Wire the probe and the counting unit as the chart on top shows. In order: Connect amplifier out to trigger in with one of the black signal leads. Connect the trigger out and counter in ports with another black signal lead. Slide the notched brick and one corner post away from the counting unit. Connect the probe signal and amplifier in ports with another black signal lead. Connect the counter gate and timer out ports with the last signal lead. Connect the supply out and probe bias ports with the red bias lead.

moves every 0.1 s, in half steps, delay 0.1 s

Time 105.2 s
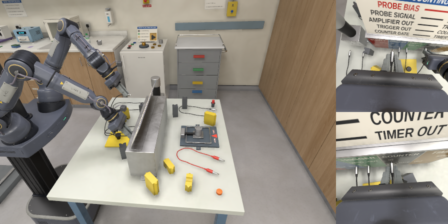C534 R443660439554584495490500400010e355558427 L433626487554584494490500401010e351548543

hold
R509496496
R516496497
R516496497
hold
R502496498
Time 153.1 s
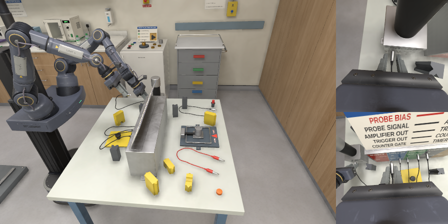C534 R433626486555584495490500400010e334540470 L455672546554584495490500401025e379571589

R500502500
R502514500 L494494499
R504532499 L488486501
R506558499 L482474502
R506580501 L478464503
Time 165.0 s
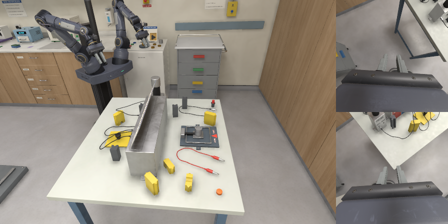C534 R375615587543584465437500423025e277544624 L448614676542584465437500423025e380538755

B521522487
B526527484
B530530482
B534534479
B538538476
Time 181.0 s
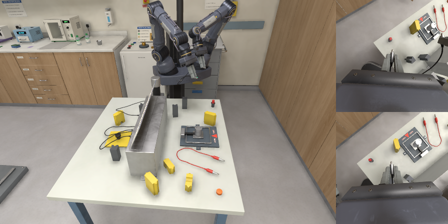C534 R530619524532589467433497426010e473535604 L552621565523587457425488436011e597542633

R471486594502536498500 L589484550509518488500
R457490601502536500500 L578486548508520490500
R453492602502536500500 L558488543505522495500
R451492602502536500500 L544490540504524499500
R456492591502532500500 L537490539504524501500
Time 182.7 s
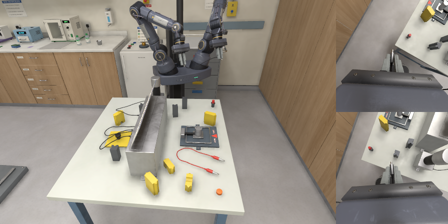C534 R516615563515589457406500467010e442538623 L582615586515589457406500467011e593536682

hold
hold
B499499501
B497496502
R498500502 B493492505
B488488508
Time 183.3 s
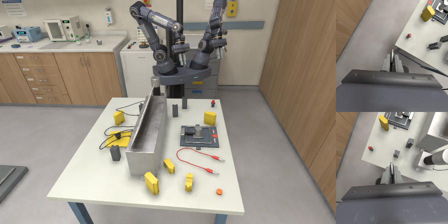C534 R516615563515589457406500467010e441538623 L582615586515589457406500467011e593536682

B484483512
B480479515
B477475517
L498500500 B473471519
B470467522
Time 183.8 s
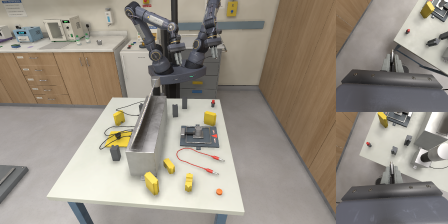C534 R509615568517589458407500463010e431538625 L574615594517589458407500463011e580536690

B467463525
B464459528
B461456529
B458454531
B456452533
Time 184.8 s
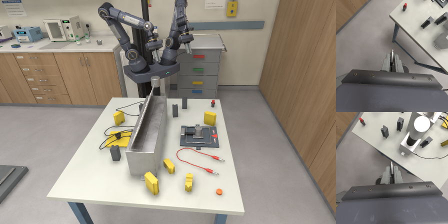C534 R471615588525589463417500444010e383538626 L528615627525589462417500444011e514536722

B449442539
B447440540
B448440540
B448440540
B449442539
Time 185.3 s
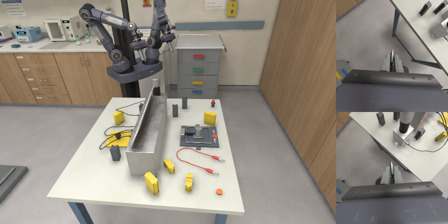C534 R444615596531589466426500433010e352538622 L496615643530589466426500433011e469536735

B450444537
B450444537
B453447536
B454449535
B456451533
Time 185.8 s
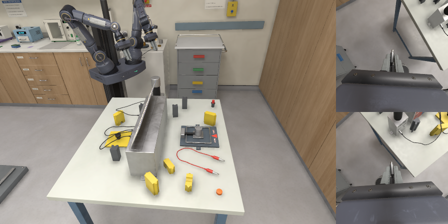C534 R417615600535589471436500423010e323538613 L462615653535589471436500423011e423536741

B459454530
B461456529
B464460528
B467464525
B469466523
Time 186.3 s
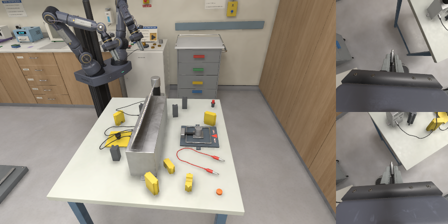C534 R395615600538589475444500417010e300538604 L434615658538589475444500417011e386536742

B473470520
B478475517
B481480514
B484483511
B488488508
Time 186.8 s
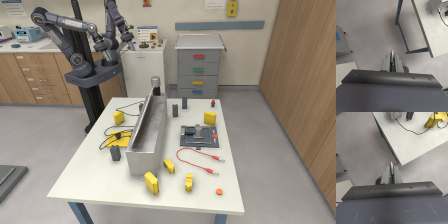C534 R382615599540589478450500413010e286538596 L417615660539589477450500413011e363536740

B493492505
hold
B500497501
B502494502
B502488504
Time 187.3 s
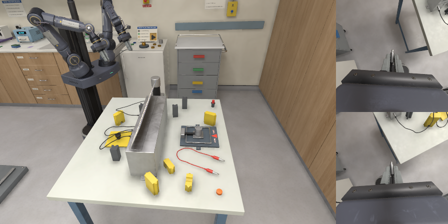C534 R378615599540589478452500412010e283538593 L412615660540589478452500412011e356536738

B503482505
B504476507
B506471508
B506466509
B507461511
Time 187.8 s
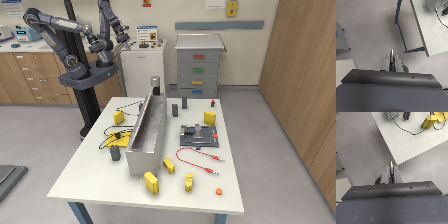C534 R377615591540589479453500411010e282538584 L409615653540589479454500411011e352536731

B508457513
B509452514
B510448514
B511444515
B512440517
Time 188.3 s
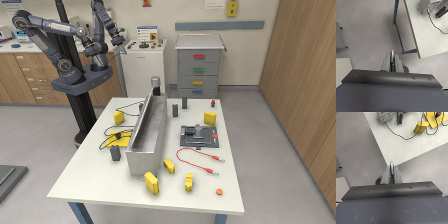C534 R373615572541589481457500410010e278538561 L403615636541589481458500409011e343536710

B512438518
B512435519
B513431520
B514428520
B515426521
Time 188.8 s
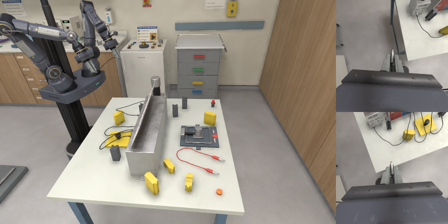C534 R370615545542589484463500407010e276538527 L396615610542589483463500407011e331536681

B514426521
B515424522
B515423522
B516422522
B515423521
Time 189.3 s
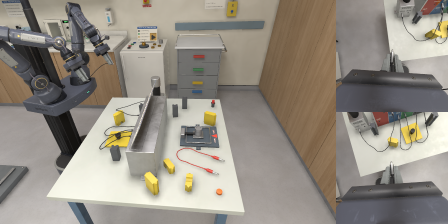C534 R368615512543589487471500404010e276538487 L389615579543589486471500404011e319536644

B515423522
B515423522
B515425521
B514425521
B514429520
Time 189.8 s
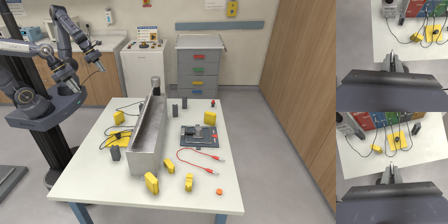C534 R370615478544589490478500402010e280538446 L385615546544589490478500402011e310536606

B514429520
B513432519
B512435519
B512440517
B511442517
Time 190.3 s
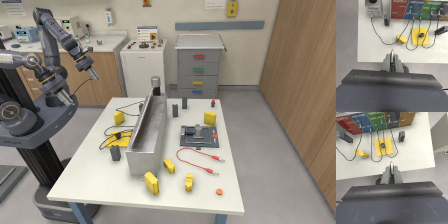C534 R373615447545589494485500401010e285538410 L383615516545589493485500401011e304536571

B510446516
B510449515
B509454512
B508458511
B506464510
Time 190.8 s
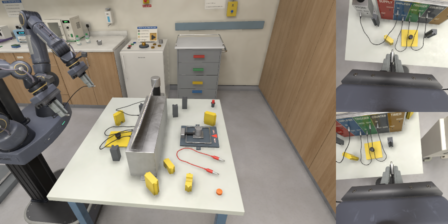C534 R377615424545589496491500400010e291538382 L383615494545589496491500400011e301536545

B506470509
B505474508
B504480506
B502484504
B502490503
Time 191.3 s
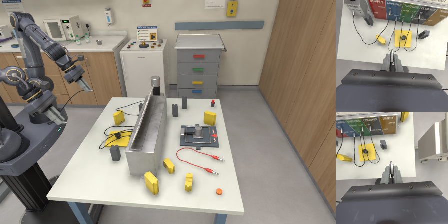C534 R380615411545589497494500400010e296538365 L384615481545589497494500400011e300536528

hold
hold
hold
hold
hold
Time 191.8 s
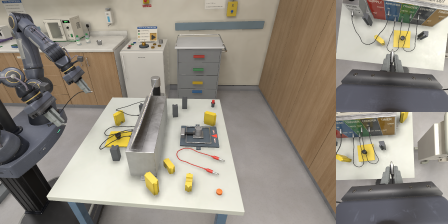C534 R380615410545589497494500400010e296538364 L384615480545589497494500400011e300536527

R512506488 L512506486
R528514475500502500500 L527516471
R549524459 L546526453500502500500
R562530448500504500500 L558532441
R569534441 L568540429
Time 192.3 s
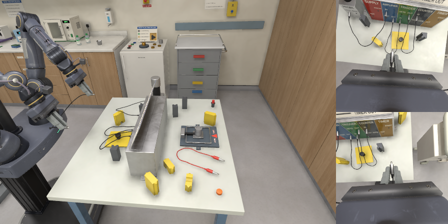C534 R385618405545589497493500400010e298536368 L389618475545589497494500400011e313536528

R567534441500504498500 L572542424500502498500
R554528452 L572542424
R538518465500502498500 L572540424500502498500
R519508482 L570540424
R505502495 L568538429500502498500
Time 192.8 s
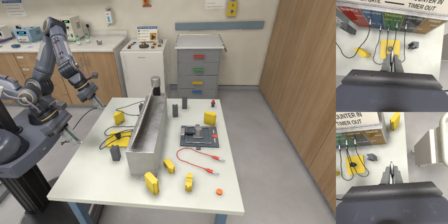C534 R401626392545589496491500400010e308533380 L408629456545589497493500400011e347544520

L568538429500504498500
L572540426
L569546431
R498498500 L562554440
L547568459e551558456
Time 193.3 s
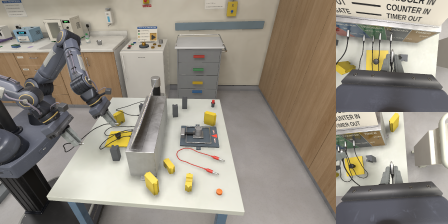C534 R402626392546589496491500400010e309533381 L426640437545589496491500400011e367557504

L531580480
L520584496
L516580499500502500500
L516572499
L514560499
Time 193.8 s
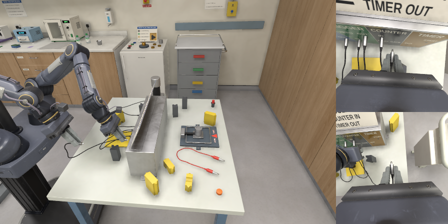C534 R402626392546589496491500400010e309533381 L435661431545589496490500400011e378570494

L509544494
L504530491
L500516490
L499508492
L499504496
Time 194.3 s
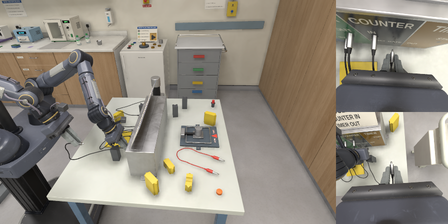C534 R402626391545589496491500400010e309533381 L437672429545589496490500400011e381577490

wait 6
L498498500
hold
R496498503
hold
R496498503
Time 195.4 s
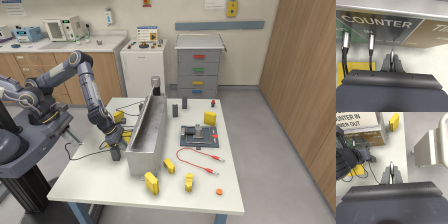C534 R401626392546589496491500400010e309533381 L437673428545589496490500400011e381577489

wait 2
L504498501e505508505
L510496500e507512505
R498498502 L516496501
L518496499
L518498499
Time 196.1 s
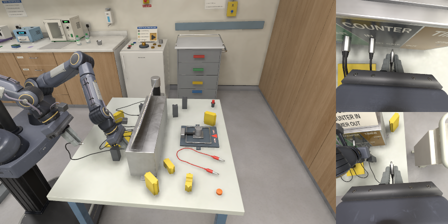C534 R401626392545589496491500400010e309533381 L439672428545589496490500400011e382579490

L514500498
L510498498
L508496501
hold
hold
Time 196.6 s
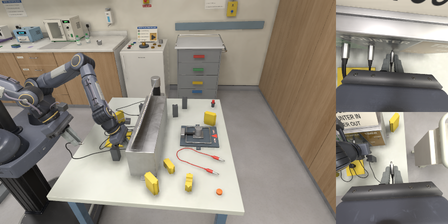C534 R401626392546589496491500400010e309533381 L442673428544590496490500400011e383581489

hold
L512496500
L516496499
hold
hold
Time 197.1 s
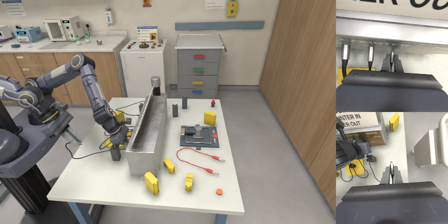C534 R401626392546589496491500400010e309533381 L443673428543590496490501400011e383581489

L508496501
L502496502
hold
L500496500
hold
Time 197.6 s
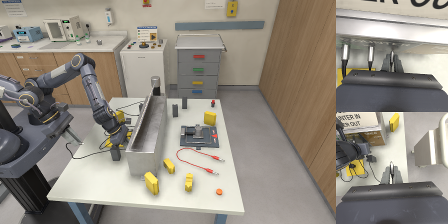C534 R402626392545589496491500400010e309533381 L443673428544590496490500400011e383581489

hold
L502496500500500498510
L502496500500500498507
hold
hold
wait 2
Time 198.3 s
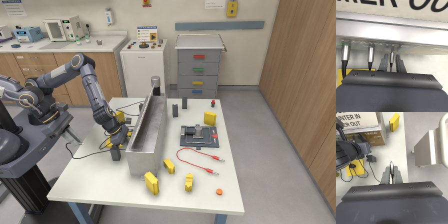C534 R402626392545589496491500400010e309533381 L443672428545589496490500400018e383581489

L492498503
L487500504
L478502504
L472504503
L468506504
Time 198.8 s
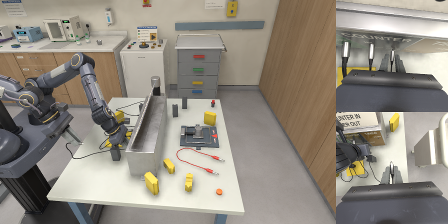C534 R401626392545589496491500400010e309533381 L440673428545589496490500400018e382579489

L472504505
L482502503
hold
L496500501
hold
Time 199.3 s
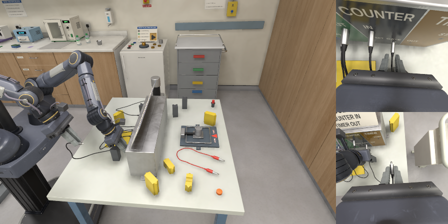C534 R401626392545589496491500400010e309533381 L436674428545589496490500400018e381577489

hold
L498498502500500500482
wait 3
L498498500
hold
L502498500
L508496499
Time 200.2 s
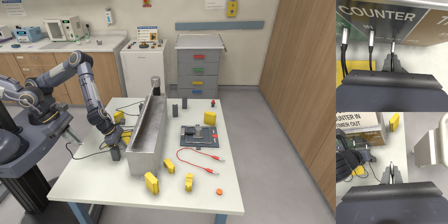C534 R401626392545589496491500400010e309533381 L436674429545589496490501400006e381577489

L516494499
L522494498
L529496501
L533496502
L535496502
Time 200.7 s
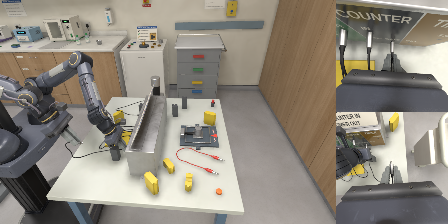C534 R401626392546589496491500400010e309533381 L437674428543590496490500400006e382579489

L535494502
L535494500
hold
L525494502
L514494501e499498506
